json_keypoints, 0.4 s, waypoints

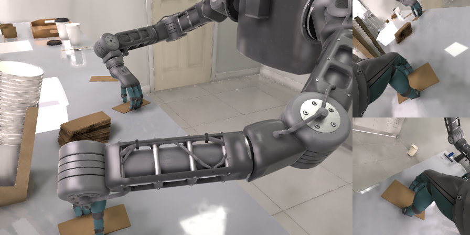R 399 -295 15, 0 1 -100, -38 93 1, 58, tips 15 8 124, 21 80 126, 4 82 126, -12 78 122. L 630 229 15, 0 -2 -100, -3 100 -2, 57, tips 15 -7 124, 21 -79 126, 4 -79 125, -12 -78 122. Base. Camera 663 710 472, -36 -82 -45, -91 40 0
{"right": {"points": [399.3, -296.5, 134.5, 413.7, -331.2, 14.0, 384.0, -258.5, 15.1], "thumb": [14.9, 7.6, 124.2], "index": [21.0, 80.2, 125.6], "middle": [3.9, 82.0, 125.6], "ring": [-12.4, 77.6, 121.8]}, "left": {"points": [628.9, 230.7, 134.6, 628.5, 267.4, 14.1, 630.6, 190.3, 15.3], "thumb": [14.8, -7.1, 124.2], "index": [20.9, -79.0, 125.8], "middle": [4.2, -79.4, 125.3], "ring": [-12.3, -77.6, 121.7]}, "base": [0.0, 0.0, 0.000]}

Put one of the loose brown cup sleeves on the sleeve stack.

{"right": {"points": [398.8, -296.4, 130.4, 409.2, -322.4, 9.9, 386.5, -266.9, 10.9], "thumb": [15.1, 18.3, 124.1], "index": [21.0, 73.7, 125.4], "middle": [3.9, 77.8, 124.8], "ring": [-12.4, 75.8, 121.8]}, "left": {"points": [626.9, 231.4, 130.5, 626.4, 258.0, 9.9, 628.0, 200.1, 11.0], "thumb": [15.5, -20.2, 123.7], "index": [20.9, -71.2, 124.7], "middle": [4.1, -74.5, 124.3], "ring": [-12.4, -76.4, 121.7]}, "base": [-0.3, 0.0, 0.000]}
